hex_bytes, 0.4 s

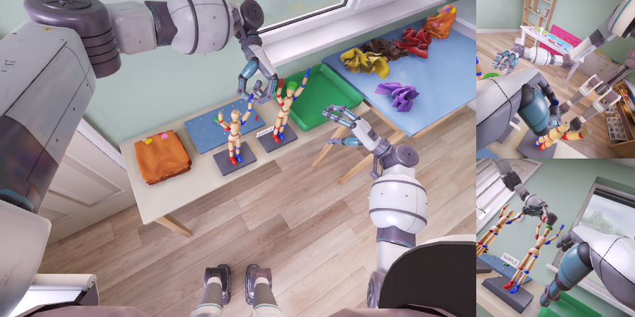R 357 615 469, -66 50 56, -38 -87 33, 119, tips 21 -14 152, 30 130 154, 6 130 154. L 38 456 442, -40 60 -69, -90 -11 42, 0, tips 25 -43 132, 28 -65 135, 8 -56 78. Base. Camera 1510, 0 88 48, 100 0 0

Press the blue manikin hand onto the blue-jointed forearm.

8008008008008008000008008008008008008008008008007A87D3815800800800FFF800800800800800800800800800800800800
